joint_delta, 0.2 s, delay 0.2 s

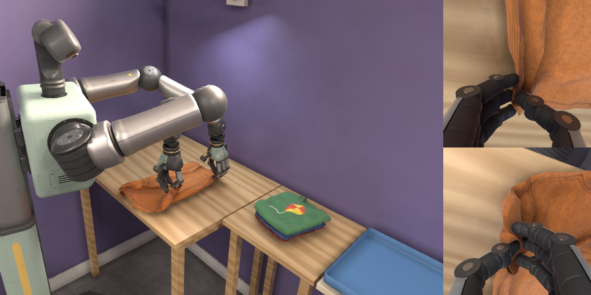R joints 112 15 -111 120 -66 11 68, 402 -33 89, -1 1 -100, -58 82 1, 0, tips 0 -5 142, 23 3 144, 0 12 148, -23 3 144. L joints 102 1 -123 63 -65 19 78, 652 41 48, 10 4 -99, -24 97 1, 0, tips 0 7 143, 23 -7 146, 0 -11 147, -23 -7 146. Torso joints 673. Base. Camera -33 -1051 788, 49 76 -43, 86 -51 6

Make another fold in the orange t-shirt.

R504476528506486508661500t500508497i500500500m500489496r500500500 L505519503516503501488499t500498499i500500500m500505498r500500500
